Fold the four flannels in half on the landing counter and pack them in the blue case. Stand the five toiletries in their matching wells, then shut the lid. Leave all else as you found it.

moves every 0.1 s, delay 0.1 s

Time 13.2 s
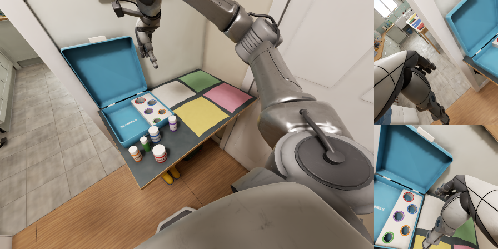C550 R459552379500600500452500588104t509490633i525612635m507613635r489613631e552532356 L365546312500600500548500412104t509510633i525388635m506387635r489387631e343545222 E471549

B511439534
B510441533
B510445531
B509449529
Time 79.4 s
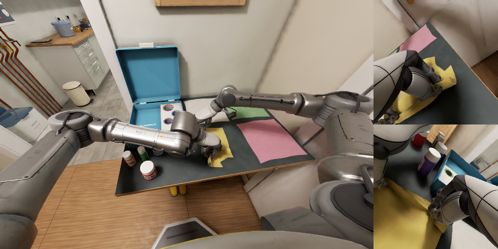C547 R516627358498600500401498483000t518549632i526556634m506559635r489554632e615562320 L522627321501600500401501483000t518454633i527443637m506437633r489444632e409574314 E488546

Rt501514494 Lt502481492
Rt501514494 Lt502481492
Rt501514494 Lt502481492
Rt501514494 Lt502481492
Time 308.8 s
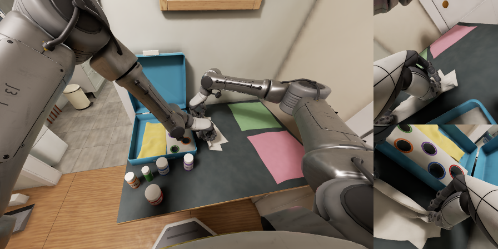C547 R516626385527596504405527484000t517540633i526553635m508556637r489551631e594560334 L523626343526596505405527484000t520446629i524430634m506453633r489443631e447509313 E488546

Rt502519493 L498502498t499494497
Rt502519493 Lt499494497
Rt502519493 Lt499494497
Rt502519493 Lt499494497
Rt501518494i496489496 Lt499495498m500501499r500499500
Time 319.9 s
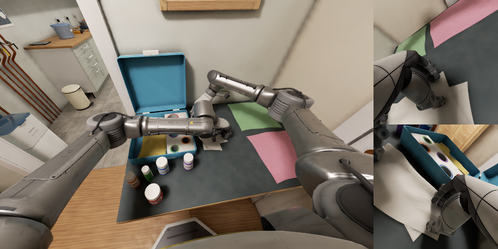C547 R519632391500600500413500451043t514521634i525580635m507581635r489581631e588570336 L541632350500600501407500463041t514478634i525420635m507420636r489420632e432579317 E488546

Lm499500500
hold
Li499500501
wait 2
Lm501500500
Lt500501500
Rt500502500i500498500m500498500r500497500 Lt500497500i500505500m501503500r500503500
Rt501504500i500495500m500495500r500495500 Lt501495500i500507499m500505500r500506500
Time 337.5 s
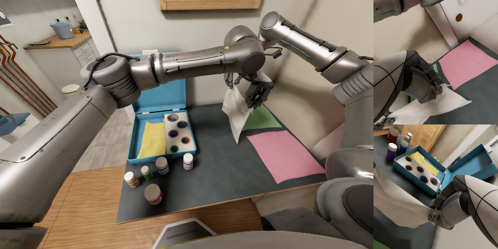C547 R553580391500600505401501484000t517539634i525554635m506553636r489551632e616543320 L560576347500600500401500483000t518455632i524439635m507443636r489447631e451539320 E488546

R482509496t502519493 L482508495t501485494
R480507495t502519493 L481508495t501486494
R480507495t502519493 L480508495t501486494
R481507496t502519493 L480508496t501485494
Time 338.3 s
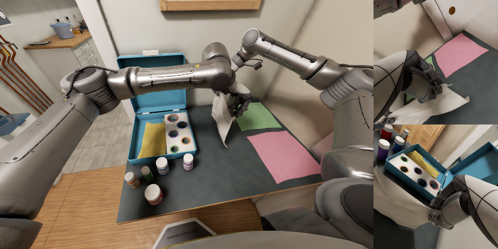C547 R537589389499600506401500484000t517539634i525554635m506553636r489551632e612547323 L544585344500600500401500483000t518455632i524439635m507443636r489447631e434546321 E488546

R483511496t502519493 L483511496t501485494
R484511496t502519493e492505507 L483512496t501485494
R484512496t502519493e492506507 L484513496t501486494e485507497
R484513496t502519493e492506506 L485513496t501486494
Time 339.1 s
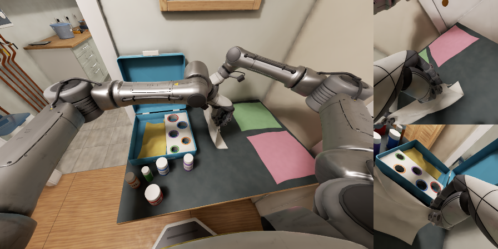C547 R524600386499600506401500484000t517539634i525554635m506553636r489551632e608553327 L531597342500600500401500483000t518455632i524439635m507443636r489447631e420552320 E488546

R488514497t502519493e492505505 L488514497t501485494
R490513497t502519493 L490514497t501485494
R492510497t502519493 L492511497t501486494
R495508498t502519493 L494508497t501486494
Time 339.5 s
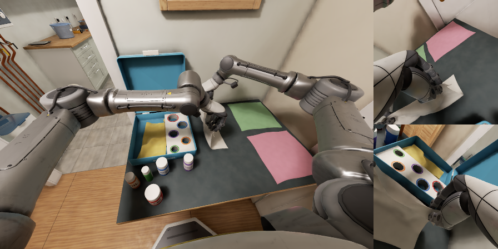C547 R519607385499600506401500484000t517539634i525554635m506553636r489551632e605556328 L526604341500600500401500483000t518455632i524439635m507443636r489447631e416557318 E488546

R497504499t502519493 L496505498t501485494
R498501498t502519493 Lt501485494
Rt502519493 Lt501486494
Rt502519493 Lt501486494
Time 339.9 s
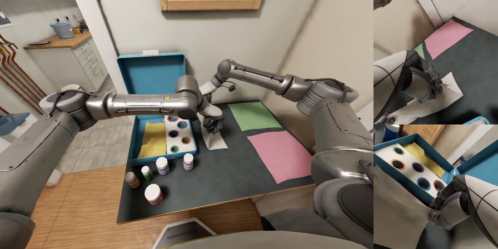C547 R518610385499600506401500484000t517539634i525554635m506553636r489551632e605558328 L525607340500600500401500483000t518455632i524439635m507443636r489447631e414559318 E488546

Rt502519493 Lt501485494
Rt502519493 Lt501485494
R497499499t502519493 L498500498t501486494
R494500498500500499500t502519493 L495500498t501486494
R490502497t502519493 L492502498501500499500t501485494
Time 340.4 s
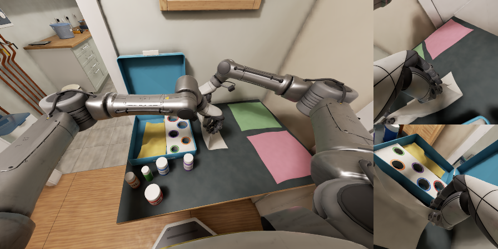C547 R517610385499600506401500484000t517539634i525554635m506553636r489551632e604558328 L524607340500600500401500483000t518455632i524439635m507443636r489447631e414559318 E488546

R487503496501500499500t502519493 L489504497501500498500t501485494
R486504496t502519493 L489505496500500498500t501486494
R487505496501500499500t502519493 L489506496500500498500t501486494
R489506496501500499500t502519493 L492507497501501497500t501485494
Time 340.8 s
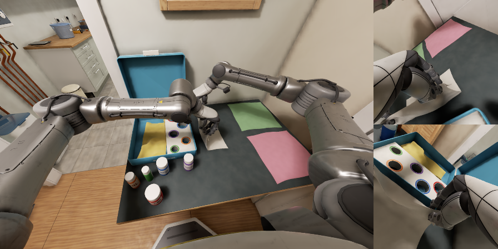C547 R512612384500600507401502484000t517539634i525554635m506553636r489551632e602559330 L520609340503600501401503483000t518455632i524439635m507443636r489447631e409562316 E488546

R491507497502500499500t502519493 L494508498t501485494
R495507498t502519493 L496509498500500499500t501485494
R498508498500500502500t502519493 L498509498t501486494
R501508499500499505500t502519493 L502509499500500504500t501486494
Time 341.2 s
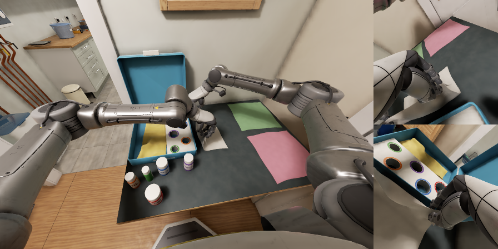C547 R509616384501600508401503484000t517539634i525554635m506553636r489551632e600561331 L518613339505600501401505484000t518455632i524439635m507443636r489447631e406566314 E488546

R505508499499499507500t502519493 L506509500499500507500t501485494
R507506500498499508500t502519493 L509507500499500509500t501485494
R508504501498500507500t502519493 L511505500499500509500t501485494
R509502501498500507500t502519493 L512504500499500509500t501486494
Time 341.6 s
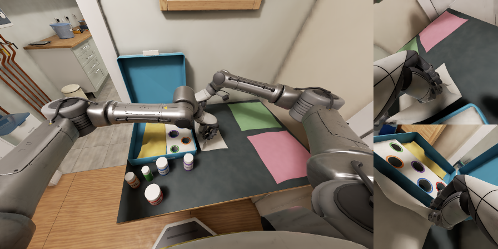C547 R511619384491599506402492482000t517539634i525554635m506553636r489551632e602565329 L521617340494600499401494484000t518455632i524439635m507443636r489447631e411564316 E488546

R509502500498499508500t502519493 L511504500499500508500t501486494
R509503500498499508500t502519493 L511504500499500508500t501486494
R508504501498500507500t502519493 L510506500499500509500t501485494
R508506500498500507500t502519493e502509497 L510508500499500509500t501486494
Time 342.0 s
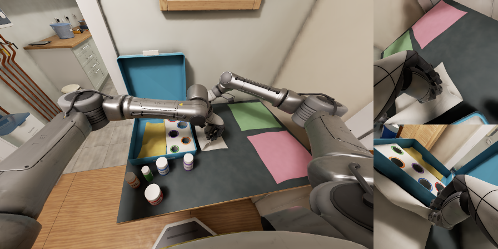C547 R514621385479598503404480482000t517539634i525554635m506553636r489551632e606569326 L526619340481598497403481484000t518455632i524439635m507443636r489447631e423560320 E488546

R508507500497499507500t502519493 L510508500499500508500t501486494
R507506500497499508500t502519493 L509508500499500508500t501486494
R506506500497500508500t502519493 L508508501499500509500t501486494
R507507500498500507500t502519493 L508508500499500508500t501486494
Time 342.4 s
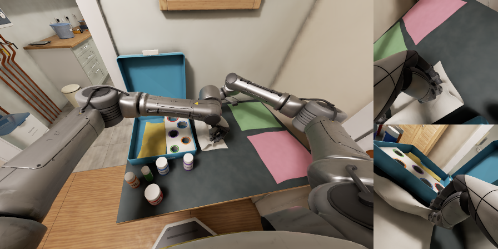C547 R517624385468595499407468482000t517539634i525554635m506553636r489551632e607574324 L529623341468595495406468485000t518455632i524439635m507443636r489447631e435558321 E488546

R507506500498500506500t502519493 L508507500499500506500t501486494
R504504500498500505500t502519493 L505506500499500505500t501486494
R502504499499500504500t502519493 L503504499500500504500t501486494
Rt502519493 Lt501486494
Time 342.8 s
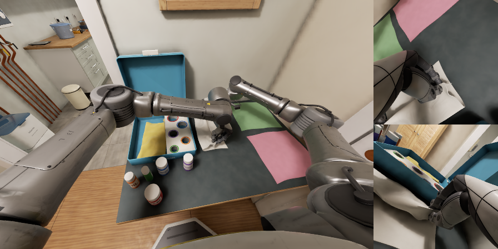C547 R520626385459591496410459484000t517539634i525554635m506553636r489551632e607579322 L532626341459591493410459486000t518455632i524439635m507443636r489447631e444557321 E488546

Rt502519493 Lt501486494
Rt502519493 L499499499t501486494
Rt502519493 Lt501486494
Rt502519493 Lt501486494
Rt502519493 Lt501486494
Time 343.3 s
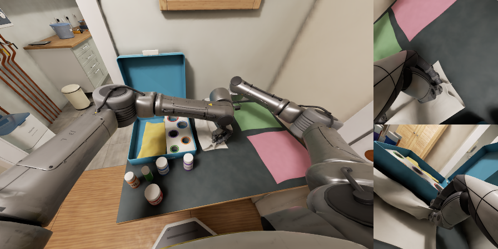C547 R520627385458591496411458484000t517539634i525554635m506553636r489551632e607580321 L532627341459591493410458485000t518455632i524439635m507443636r489447631e446557321 E488546

Rt502519493 L500498499t501486494
R499496499500500499500t502519493 L501496499500500499500t501486494
R500494499500500497500t502519493 L503494499501500497500t501486495
R500493499501500496500t502519493 L505493500501499496500t501486495
R499492499501500496500t502519493 L506492500501499496500t501486494
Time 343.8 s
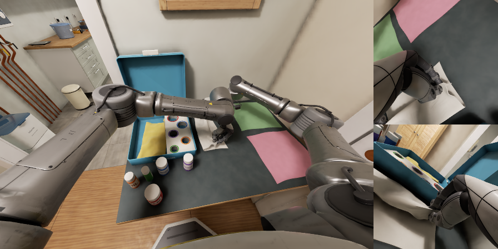C547 R520626385460592496410460484000t517539634i525554635m506553636r489551632e607578322 L533626341460592494410460485000t518455632i524439635m507443636r489447631e446557321 E488546

R499492499501500496500t502519493 L506492500501500496500t501486494
R500494499501500497500t502519493 L504494500500500496500t501485494
Rt502519493 L501497499500500498500t501485494
R499498499t502519493 Lt501485494
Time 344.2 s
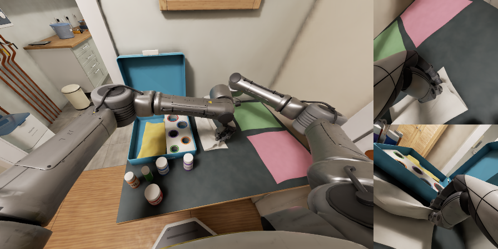C547 R520623386465594498408465483000t517539634i525554635m506553636r489551632e608575322 L536623342466594494408465484000t518455632i524439635m507443636r489447631e445557321 E488546

Rt502519493 Lt501485494
Rt502519493 Lt501485494
Rt502519493 Lt501485494
Rt502519493 Lt501486494
R500499498t501514495i498495498m500496497r500504500 L500499499t500491496i499507497m500504497r500496501
R501499498t499501498i500509500m501510499r500513501 L501499499t498505500i500496500m500492499r500490500
R502499499t498488501i501521501m500520500r500523500 L501499499t496519502i501485501m500485499r500478501
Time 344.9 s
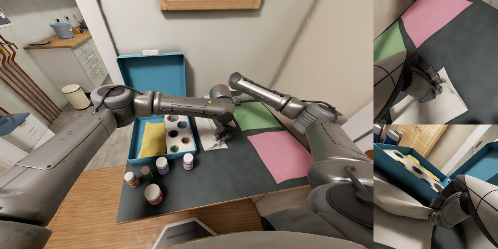C547 R520623386465594498408465483000t517539634i525554635m506553636r489552632e608575322 L536623342466594494407466484000t518455632i524439635m507443636r489446632e445557321 E488546

R502499499t497483501i500523500m500525500r500523500 L501499499t496523502i501483501m500484499r500483500
R501498499i500516500m500516499 L501499499t497517501m500486500r500489499
R501498499m500507499 L502499499t499507500r500493499
R502499499
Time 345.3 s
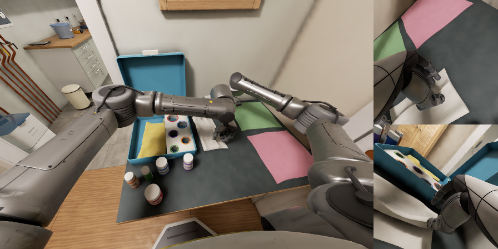C547 R521623386465594498408465483037t514525634i525577635m507578635r489578632e608575322 L537623342466594494407466484035t514476634i525423635m507425635r489426632e446557321 E488546

R502499499 L501499499
R501499499 L502499499
R501499499
L501499499
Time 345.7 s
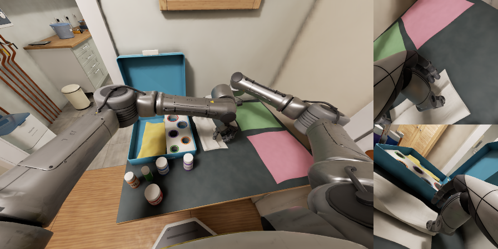C547 R522623386465594498408465483040t514522634i525579635m507579635r489579632e609575322 L538623342466594494407466484040t514477634i525422635m507421635r489421631e447557320 E488546

hold
hold
hold
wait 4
R499497499500500498500t500498500i500503500m500503500r500503499 L499498499500500499500t500502500i500497500m500497500r500497500
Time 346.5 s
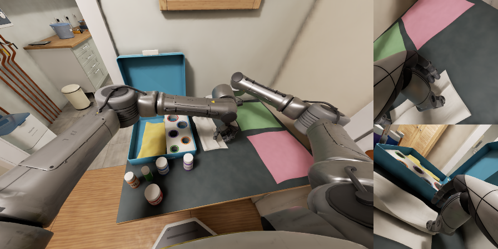C547 R523623386465594498408465483040t514522634i525579635m507579635r489579632e609575322 L539623342466594494407466484040t514477634i525422635m507421635r489421631e448557320 E488546

R499496499500500497500t499494500i500506500m500506500r500506499 L499497499500500498500t499506500i500494500m500494500r500494500
R500495499500500496500t499491500i500509500m500509500r500509500 L498495498501500496500t499509500i500491500m500491500r500491500
R501494499500500495500 L498494498501500494500i500493500m500493500r500493500
R501493499501500494500e498487505 L499493499501500493500
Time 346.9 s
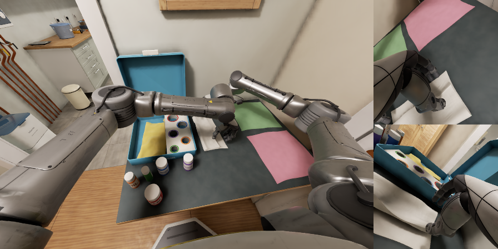C547 R523622386470595497406470483055t513515634i525587635m507587635r489587631e609573322 L539622342470595495406470484054t513484634i525414635m507414635r488413631e445557321 E488546

R502492499501500493500e498486505 L499493499501500493500e489501500
R502492499501500492500 L499493499501500493500e487500500
R501492499501500492500 L499493499502500493500e489505500
R501492499500500492500 L499493499502500493500
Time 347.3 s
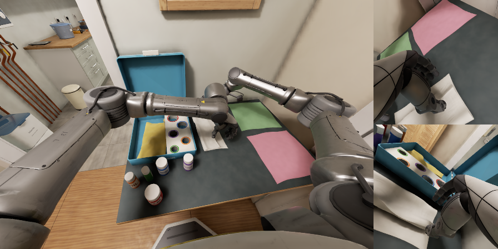C547 R525620386480598499403480483059t512513634i525588635m507589635r489589632e609568324 L539619342480598497403480484058t513486634i525412635m507412635r488411631e440558321 E488546

R502492499500500492500 L498492499501500493500
R502493500501501493500 L498493499501500492500
R501492500501501493500 L498493499501500493500
R501493499501500493500 L499494499501500494500
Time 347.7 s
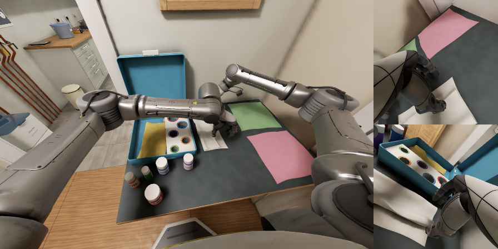C547 R526617387492600499402492484059t512513634i525588635m507589635r489589632e608563325 L539617343492600499402491483059t513486634i525412635m507411635r488411631e434561320 E488546

R501493499501500494500 L499494499501500494500
R501495499500500496500 L499496498501500495500
R500496499500500497500 L499497498500500497500
L500498499
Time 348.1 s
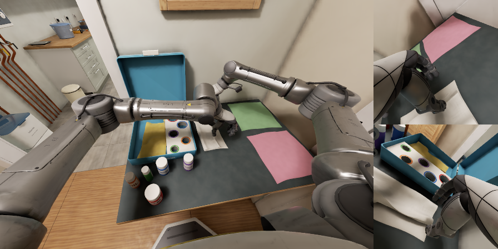C547 R527615387499600500401499483059t512513634i525589635m507589635r489589632e607560327 L540615343499600500401499484059t513486634i525412635m507411635r488411631e429564320 E488546

hold
hold
hold
Lt502490500i500492500m500492500r500492500
Lt502490501r500491500
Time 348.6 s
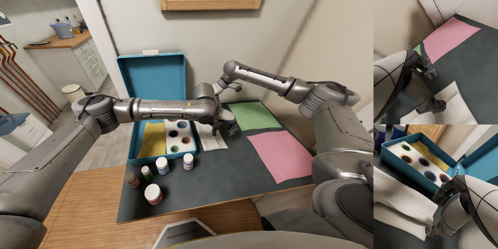C547 R527615387500600500401500484059t512513634i525589635m507589635r489589632e606560327 L540615343500600500401500484059t513486634i525412635m507411635r488411631e429564320 E488546

Lt501490501i500493500m500493500r500493500
Lt502490501
Lt502489500
Lt502488499
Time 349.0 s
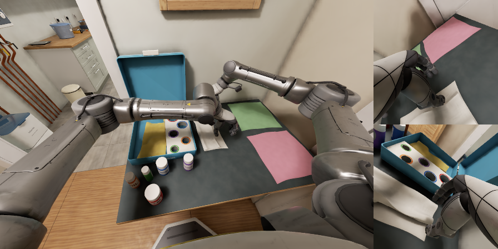C547 R527615387500600500401500484059t512513634i525589635m507589635r489589632e606560327 L540615343500600500401500484055t514474635i525403636m507403635r488402631e429564320 E488546

Lt502487499
hold
hold
Lt500499500
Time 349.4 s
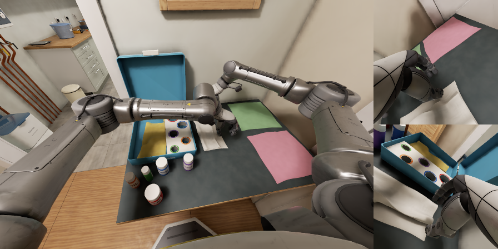C547 R527615387500600500401500484059t512513634i525589635m507589635r489589632e606560327 L540615343500600500401500484040t517459634i525403636m507403635r488402631e429564320 E488546

hold
Lt500499499
Rt499492500i500494500m500494500r500493500 Lt500499499
Rt498489500i503496501m501496502r499495501
Rt498490500i503496501m501496502r499496502 Lt500499499
Ri502496501m501496502r499496501
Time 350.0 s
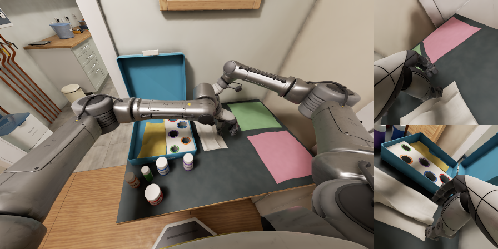C547 R527615387500600500401500484062t511507634i526585635m507585636r488584632e606560327 L540615343500600500401500484038t517457633i525403636m507403635r488402631e429564320 E488546

Ri501496501r500495501
Ri500496501m500496501r500494500 Lt500499500
Ri500496501m500495501r500494500
Ri499496501m499495501r500494500
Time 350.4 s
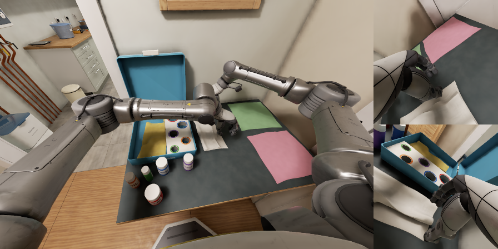C547 R527615387500600500401500484063t511502634i528580637m508580638r488579633e606560327 L540615343500600500401500484037t518456632i525403636m507403635r488402631e429564320 E488546

Ri499496501m499494500r501494500
Ri499495500m499493499r501494500
Ri499493500m500493499r500493499
Ri499493499m500493499r500493499
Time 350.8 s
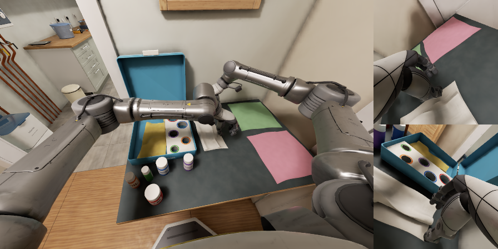C547 R527615387500600500401500484056t511501634i527575638m507573638r488571633e606560327 L540615343500600500401500484036t518455632i525403636m507403635r488402631e429564320 E488546

Ri499492499m500493499r500493498
R499499498i499492498m500493498r500494499
R497501498i499492498m500494498 L497501498
R496503498 L494503497501500499500
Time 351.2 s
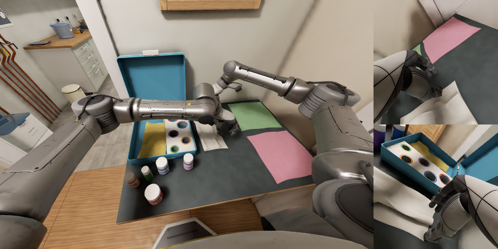C547 R527615387500600500401500484047t511501634i526565637m507564637r488562632e606560327 L540615343500600500401500484036t518455632i525403636m507403635r488402631e429564320 E488546

R494505498500500501500 L491506497
R493508497 L490508498
R493510497500500502500 L490510498500500499500
R493512497 L490512497
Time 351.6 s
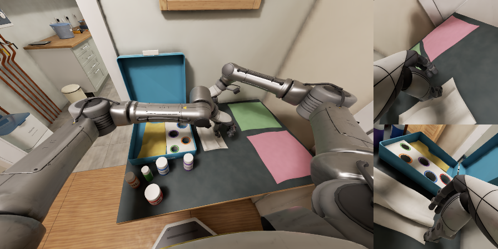C547 R525617386499600500401499484042t511501634i525560635m507560635r488560632e606562327 L537617342501600500401501483036t518455632i525403636m507403635r488402631e426567319 E488546

R494512498500500502500 L491514497500500499500
R496513498500500502500 L493513498501500498500
R498514498 L496514498
R499514498 L499514499
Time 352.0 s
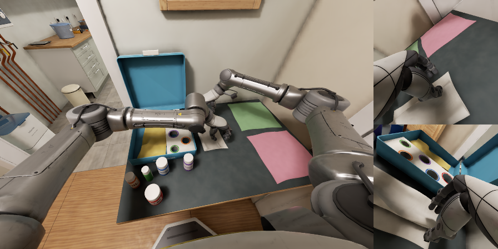C547 R523623386496600499401496484042t511501634i525560635m507560635r488560632e605566327 L533623342503600501401503483036t518455632i525403636m507403635r488402631e421572317 E488546

R501513499e496504502 L500513499
R502511499e496505502 L500511499
R501507499e497506501 L500508500
R501505499e497505501 L500506500
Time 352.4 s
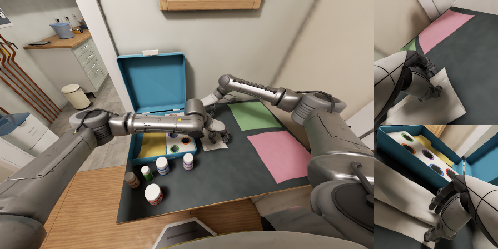C547 R523629386496600499401496483042t511501634i525560635m507560635r488560632e604568327 L533629342503600501401503484036t518455632i525403636m507403635r488402631e422576316 E488546

Re497503501
hold
R499499498
hold
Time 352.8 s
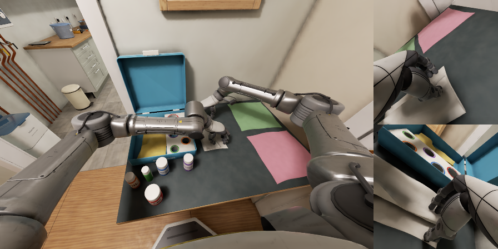C547 R524631386496600499401496483042t511501634i525560635m507560635r488560632e604569327 L534631342503600501401503484036t518455632i525403636m507403635r488402631e422577316 E488546

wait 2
R499501499 L500501498
R499503499
R499503499 L499501499
R499502499 L499501499
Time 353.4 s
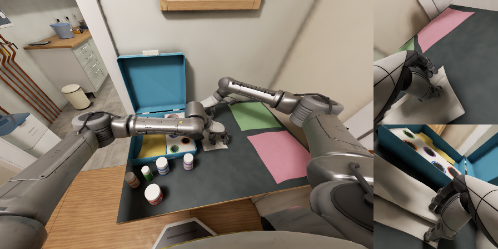C547 R524632386496600499401496484042t511501634i525560635m507560635r488560632e604570327 L534632342503600501401503484036t518455632i525403636m507403635r488402631e422577316 E488546

R499503498 L499501499
L500501499
L500502499
R500503499 L499503499
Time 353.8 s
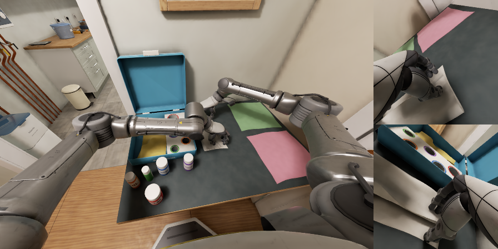C547 R524633386496600500401496484042t510501634i525559635m507560635r488560632e604570327 L534633342503600501401503484036t518455632i525403636m507403635r488402631e422578316 E488546

L499504499
L500503500
R500504499
hold
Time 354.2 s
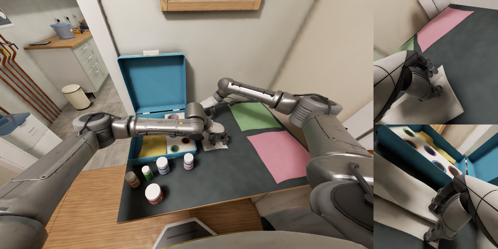C547 R524633387496600500401497484042t510501634i525559635m507559635r488560632e604570327 L534633343503600501401503484036t518454632i525403636m507402635r488402631e423578316 E488546

hold
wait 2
L500502499500500501500
R500503499
hold
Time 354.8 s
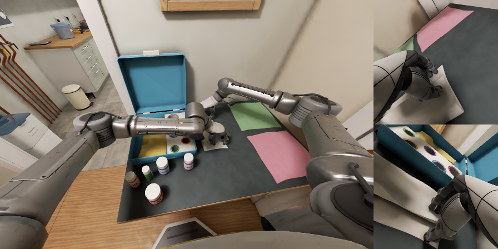C547 R524633387497600500401497484042t510501634i525559635m507559635r488560632e604570328 L534633343502600501401502484036t518455632i525403636m507403635r488402631e423578317 E488546

hold
L499503499
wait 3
Li500508500m500507500r500509500
Li502510500m500506501
Li503505501m501504502r499508500
Li502509500m501508500r499509499
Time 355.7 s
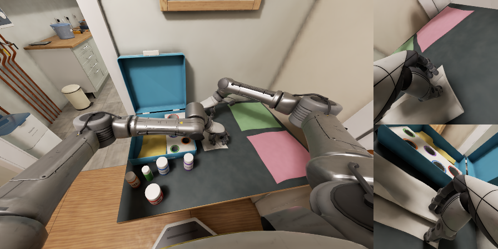C547 R524633387497600500401497484042t510501634i525559635m507560635r488560632e604570327 L534633343502600501401503484031t518455632i526409636m507406635r488409631e423578316 E488546

Li502509500m501509499r499509499
L499503499i501510499m500509499r500509499
Li500508499m500508499r500507499
Lt500501501i499508500m499507500r500507499
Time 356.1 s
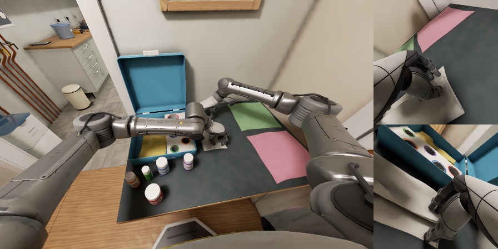C547 R524633387496600500401497484042t510501634i525560635m507560635r488560632e604570327 L534633343503600501401503483024t518455632i529415636m508414635r487420630e423578316 E488546

L499503499t499503502i499507500m500507500r500507499
Li499507500m500507500r500506500
Lt499504501i499508499m500507499r500506499
Lt499504501i499508499m499507499r500506499
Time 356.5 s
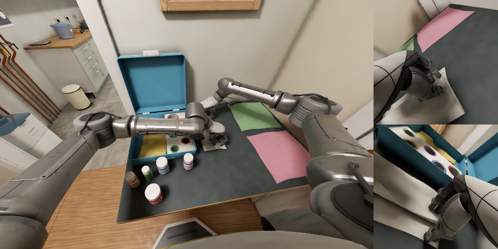C547 R524633387496600500401496484042t510501634i525560635m507560635r488560632e604570327 L534633343503600501401503483017t518455633i528420636m507423635r487429629e423578316 E488546

Li499508499m499507498r501506499
Rt502514500 Lm500507498r501506499
Rt503521500 L498504499500500501500i499507499m500507499r500506499
Rt503518501 Li499507499m500506499r500506498
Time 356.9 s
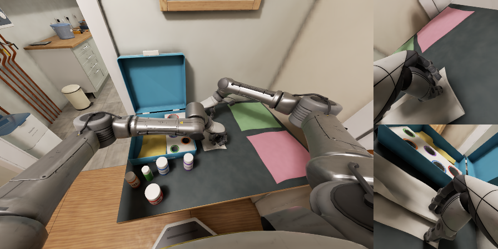C547 R524633387497600500401497484042t511502634i525560635m507560635r488560632e604570327 L534633343503600501401503483010t518455633i528426635m507432633r488436628e423578316 E488546

Rt502515501 Li498507498m499506498r500506498
Rt502515501 Li498507498m499507497r500506498
Rt503516500 Li499507499m500507498r500506498
R497504498499499502500t503518500 Lr501506498
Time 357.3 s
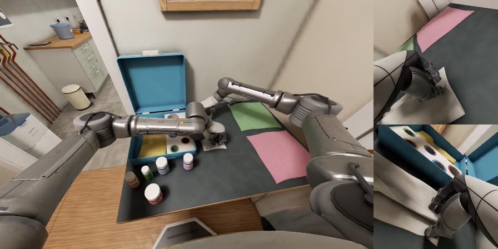C547 R524633387497600500401497484036t512508635i525560635m507560635r488560632e604570328 L534633343502600501401502483004t518455633i526434634m506437632r488444626e423578317 E488546

Rt503518500 Li499506499m500507498
Li498508498
Rt503518500 Li498508497m500507497
Rt503519499 Li499508497m500507497
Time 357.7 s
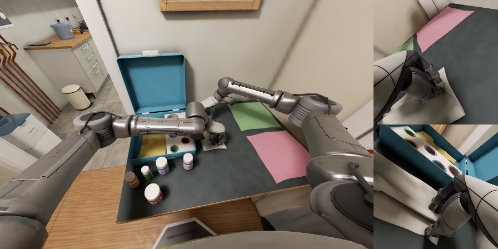C547 R524633387497600500401497483034t512510635i525560635m507560635r488560632e603570328 L534633343502600501401502484002t517457634i525438634m506439633r489450624e423578317 E488546

Li499508497
Rt503520499 L497504499m499507497
R496505497 Li498508497m499507497
Li498508497m500507497
